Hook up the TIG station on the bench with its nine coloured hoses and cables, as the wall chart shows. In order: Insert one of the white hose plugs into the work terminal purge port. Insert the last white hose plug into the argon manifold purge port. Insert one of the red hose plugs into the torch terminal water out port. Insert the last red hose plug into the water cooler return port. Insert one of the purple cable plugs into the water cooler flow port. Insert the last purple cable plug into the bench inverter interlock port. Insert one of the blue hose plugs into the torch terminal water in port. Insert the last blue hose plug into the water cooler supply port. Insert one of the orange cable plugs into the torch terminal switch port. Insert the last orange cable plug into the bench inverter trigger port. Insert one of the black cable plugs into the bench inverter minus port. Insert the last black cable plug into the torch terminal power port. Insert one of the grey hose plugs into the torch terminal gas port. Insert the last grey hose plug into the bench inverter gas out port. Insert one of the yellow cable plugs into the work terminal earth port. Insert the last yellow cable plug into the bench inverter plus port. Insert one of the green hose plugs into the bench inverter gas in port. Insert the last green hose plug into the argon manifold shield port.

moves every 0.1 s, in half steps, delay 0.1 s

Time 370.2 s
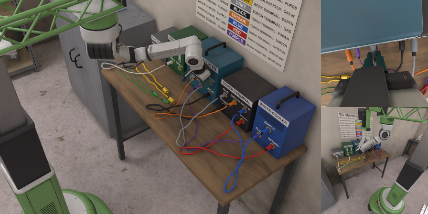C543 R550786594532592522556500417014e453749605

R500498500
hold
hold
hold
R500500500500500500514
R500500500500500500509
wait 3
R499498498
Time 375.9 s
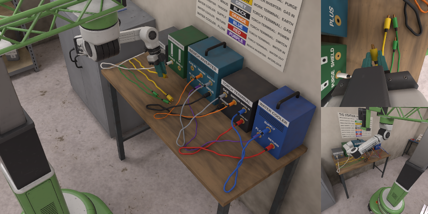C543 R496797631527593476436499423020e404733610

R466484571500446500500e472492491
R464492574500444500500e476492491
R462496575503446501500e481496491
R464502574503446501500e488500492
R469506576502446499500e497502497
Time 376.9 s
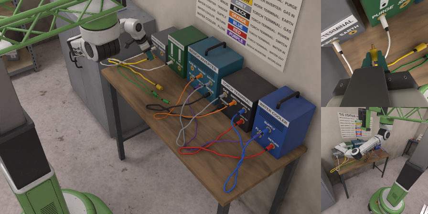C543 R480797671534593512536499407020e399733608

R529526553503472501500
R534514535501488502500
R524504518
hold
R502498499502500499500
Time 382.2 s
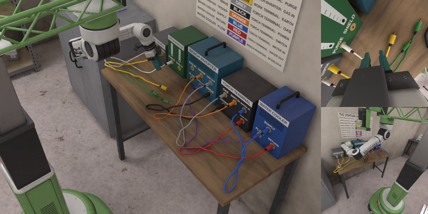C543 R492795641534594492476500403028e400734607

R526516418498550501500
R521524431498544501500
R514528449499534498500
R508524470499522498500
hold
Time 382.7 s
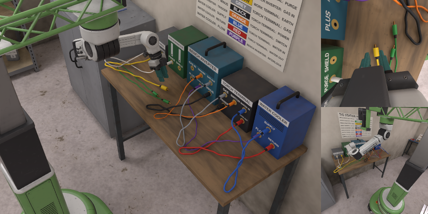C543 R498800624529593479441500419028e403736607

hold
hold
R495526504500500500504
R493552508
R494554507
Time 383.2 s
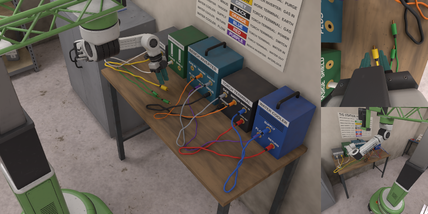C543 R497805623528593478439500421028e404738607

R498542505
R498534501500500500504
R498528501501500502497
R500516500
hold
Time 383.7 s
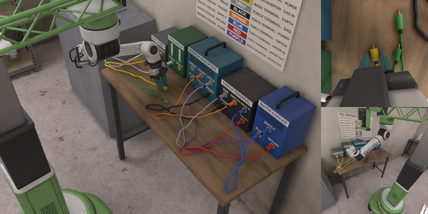C543 R497815624528593478439499421032e407743604

R500498500500500500507
R500498500499500498490
hold
hold
R500500500500500500471
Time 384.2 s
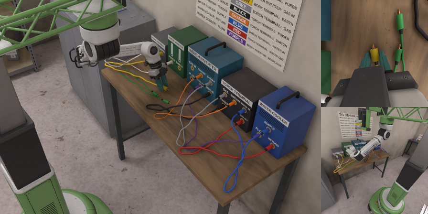C543 R497815624528593478439500421026e407743604

hold
hold
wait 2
R500472500500492500500e490486507
R501446502500482500500
R503438503500466500500
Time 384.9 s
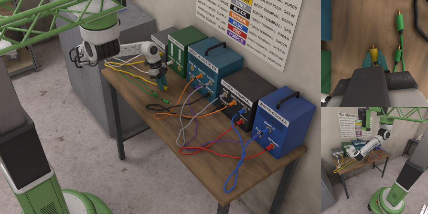C543 R497815624529593478439500421020e406742604

R505446502500454500500
R513458499500450500500
R522472496498448501500
R532486494498448501500
R538494491500448500500
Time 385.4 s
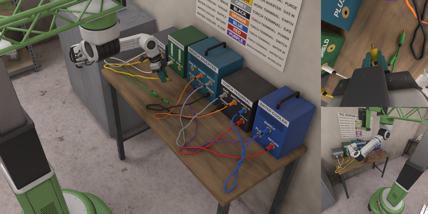C543 R500801624535593491476500403020e401741602

R543500489500446500500
R545504488500446500500
R547508487500446500500
R550510488500448500500
R555510495501450502500
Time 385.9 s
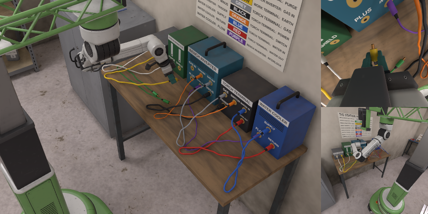C543 R511801622535593508525499403020e409749599

R556510503501456502500
R551510510500470500500e558512506
R542508514502484499500
R523504511502492499500
R510500502
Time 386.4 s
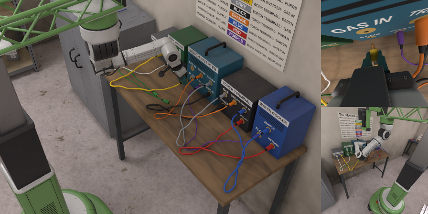C543 R524804623530593519554500416020e425755599

hold
R500498500
hold
R501498502
R507498506498500501500
R510498508
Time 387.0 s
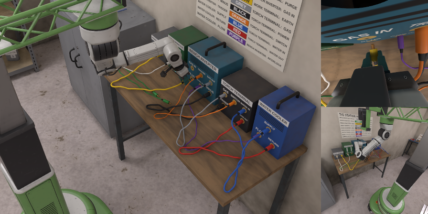C543 R526804624530593520556500417020e426755599

R512500508
R514500507
R515498509
R516500510
R519500513
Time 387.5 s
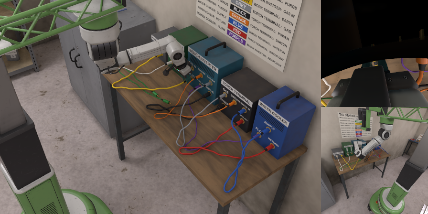C543 R529804626529594519555500417020e430754601

R517500512
hold
R510500507
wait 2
R503500503
R497500499
R497500497
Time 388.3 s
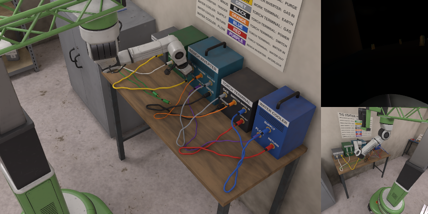C543 R530804627529594519556500417020e431753602

hold
hold
R500498500500500500500
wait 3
R500500500500500500514
R497500499500500500508
hold
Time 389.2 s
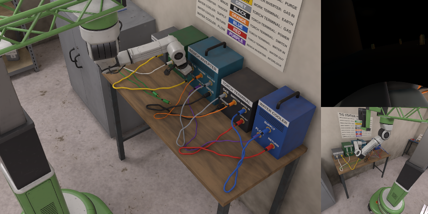C543 R530804627530593520555500417020e431754601

hold
R500498500
hold
R494490496
R480466485500502500500
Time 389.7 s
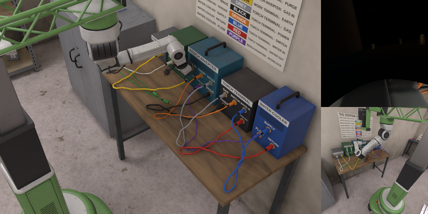C543 R530804627530593520555500417028e431754601

R469434477500508500494
R466404474500524500500
R465386472500538500500e462452537
R463376468500546500500e466440545
R459384459498552501500
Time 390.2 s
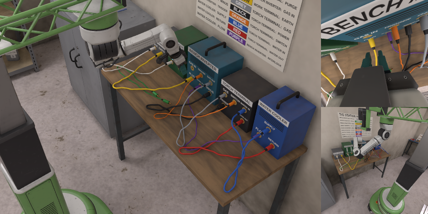C543 R522782620534593514538500408022e423748605

R445406444498554501500
R432442428500556500500
R425492422500558500500
R432542430500558500500
R455588450498556501500e444520455
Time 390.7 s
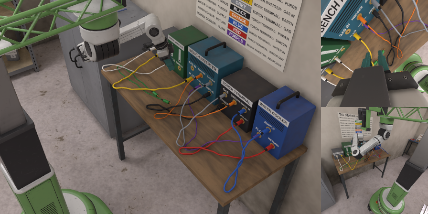C543 R506768604536593496489500401022e409740607

R475614470498552501500
R486624484500548500500
R490612489500544500500
R494586492500534500500
R496556495500520500500
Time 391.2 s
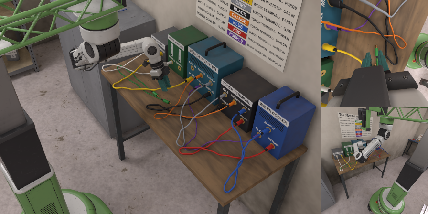C543 R500794598531593482450500413022e400746598

R497524497500508500500
hold
R500498500
hold
R500502500
R498522501501502502500
R496546502501504502500
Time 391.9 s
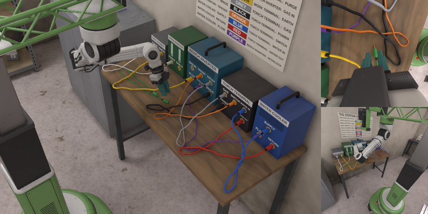C543 R500801597529593479442500418022e401747597

R496552502
R496544502
R498534501
R500528500502500499500
R500518500
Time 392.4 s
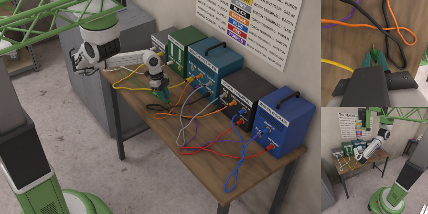C543 R499813597528593479441499419022e402749595

hold
hold
R500500500500500500478
hold
hold
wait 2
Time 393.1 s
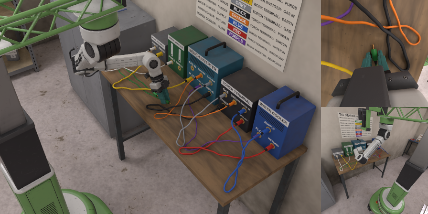C543 R499815598529594479441500419022e402750594

hold
hold
hold
R500466500
R500432500
R500400500
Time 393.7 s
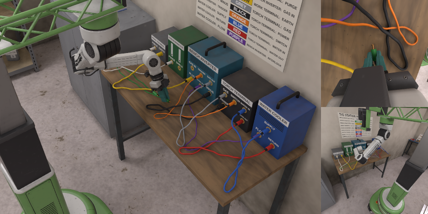C543 R499811598529594479441500419014e401750595

R500382500500494500500
R501376502500476500500
R502380504498458501500
R506390508498448501500
R510402513500446500500
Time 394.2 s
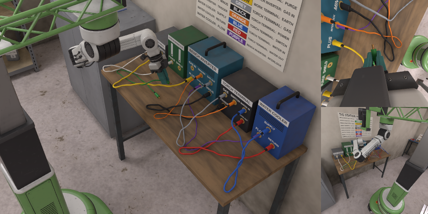C543 R499783598532594484455500411014e399742601

R524422528500444500500
R538446544500444500500
R554480559498444501500
R561510565500442500500
R557544557500442500500
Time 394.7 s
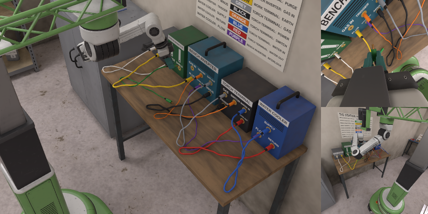C543 R509766609535594503510499400014e409740608

R548568546502444499500
R542582538502448499500
R541580532502456499500
R540556530501472502500e542516496
R539528526501488502500e537498509
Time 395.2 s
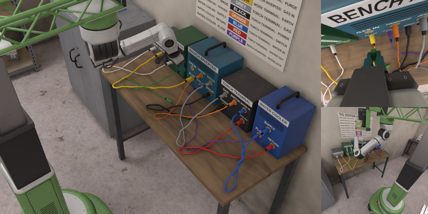C543 R520782620531594517550499414014e422749605

R525510517e521496508
Re505500502
hold
hold
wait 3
R503498503
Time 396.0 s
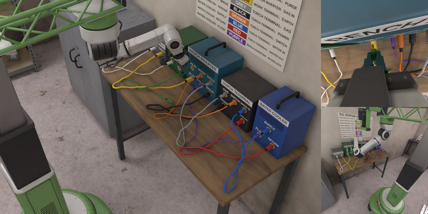C543 R526786623529594519555500416014e427748606

R510496507
R513498509
R513498509
R516498510
R516498510
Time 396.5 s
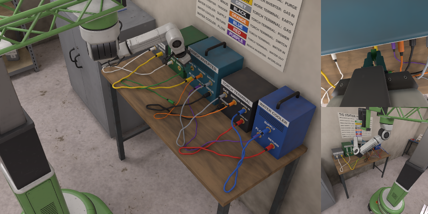C543 R528786625529594519555500416014e430747607

R517498512
R517498512501498497500
R516498510
hold
hold
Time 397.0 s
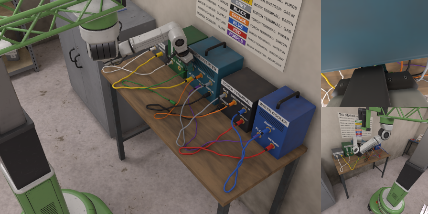C543 R531786627528594518555500417014e433746608

hold
R501498502
R497498499
R497498497
hold
hold
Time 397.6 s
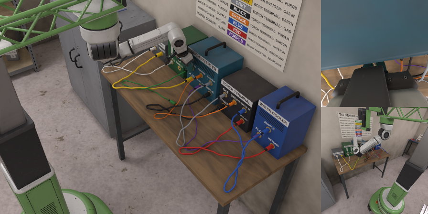C543 R531786627529594520555500417014e432747608

R500498500
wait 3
R499500498500500500515
R499500498500500500509
hold
hold
R498498501
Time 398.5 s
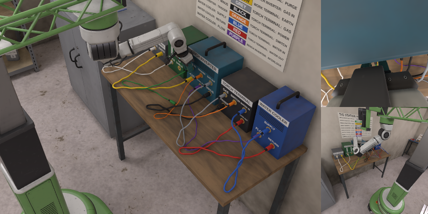C543 R531786627529594519555500417023e432747608

hold
R494490496
R480468485500502500500
R465446472500512500503
R451436456500530500500
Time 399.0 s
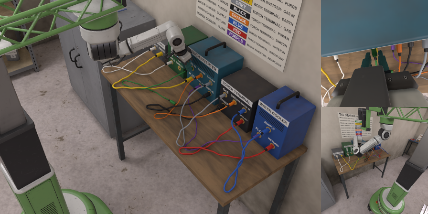C543 R528782625530594519554500416023e430747608

R444442445500546500500
R445460437500554500500e438482500
R448482431500558500497
R453502431498558501500
R458518438498558501500
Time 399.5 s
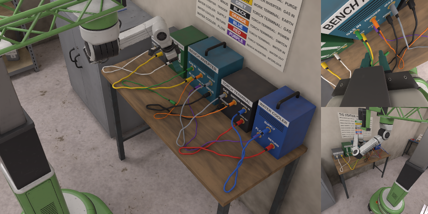C543 R514771609535593505513500401026e416743608

R468540451500558500500
R479560464500556500500
R487574477498556501500
R491582484498556501500
R492584488499554498500
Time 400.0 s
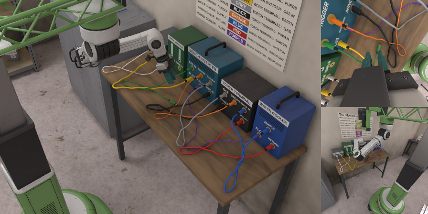C543 R507786599533594486462500407021e407744603

R493576490499548498500
R495558494500536500500
R498536496500524500500
R499516498
hold
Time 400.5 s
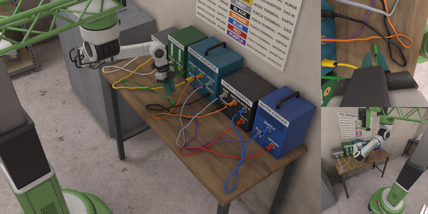C543 R506801597527593476433500425021e408745602

hold
R505526496502504499504
R511550490
R508552490500504500500
R504540494
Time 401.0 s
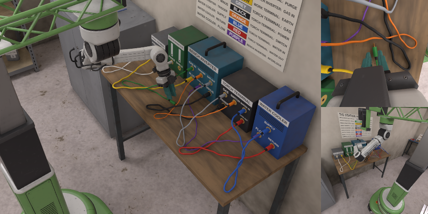C543 R507808596526593476432500427021e410747601

R502532499
R502528499500500500497
R499516498
hold
hold
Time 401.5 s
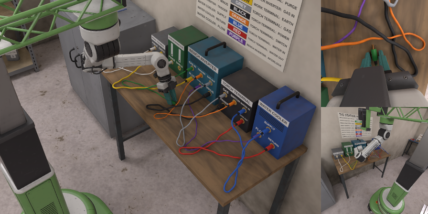C543 R508815595526593475431500428025e411750599

R500500500500500500477
hold
hold
hold
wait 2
R497480517
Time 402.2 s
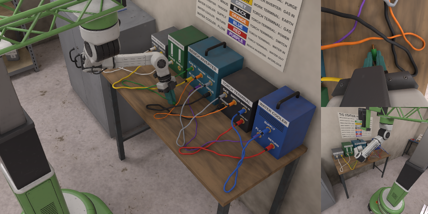C543 R508815595526593475431500428014e411750599

R493456532
R494422525
R497396508500498500500e492458535
R500380500500490500500e492456535
R502382504500480500500
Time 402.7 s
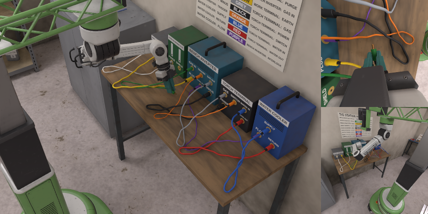C543 R507797600527593476432500426014e409744604

R502410514500464500500
R501442530500450500500
R498468547498444501500
R497484561500444500500
R497494570500442500500
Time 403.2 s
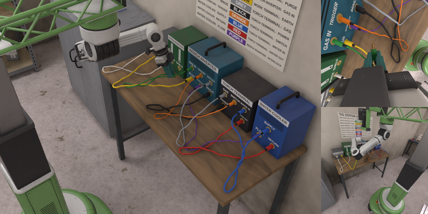C543 R507779607534593487466500406014e406739607

R496496572500442500500
R495498575500444500500
R493500576502444499500
R494502578503444501500e505500502
R494508578501444502500e511500506
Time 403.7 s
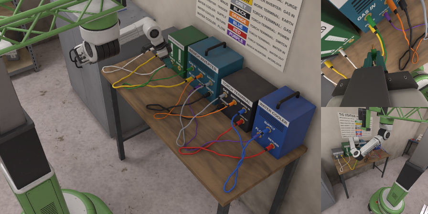C543 R505779627536593506518500402014e405741605

R496530577500446500500e520510500
R500558572500450500500
R508586551502468499500
R517604527503486501500
R523586516
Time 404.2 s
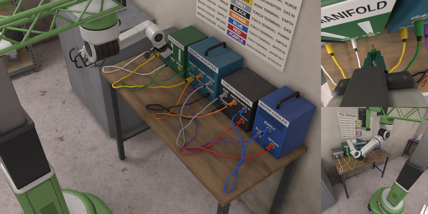C543 R506793645530593519555500416014e411746603

R525554515
R518526509
hold
hold
hold
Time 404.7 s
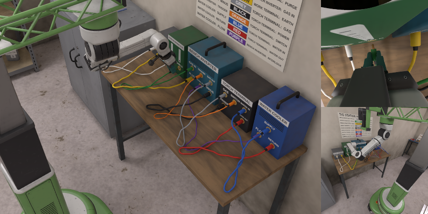C543 R510803647530593520556501417014e416750602

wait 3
R503498503
R510498507
R513498509499502498500
R515500509
R515500509500500500500
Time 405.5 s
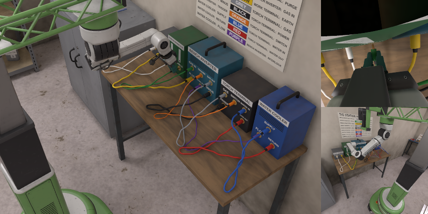C543 R512803648530593520555500416014e418749603

R515500509
R518500511e516490515
R518500511
R516500510
hold
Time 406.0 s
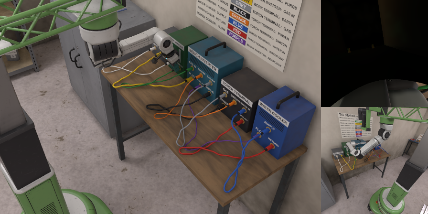C543 R514803650529594519555500416014e422747606

hold
R503500501
R497500499
R497500497
hold
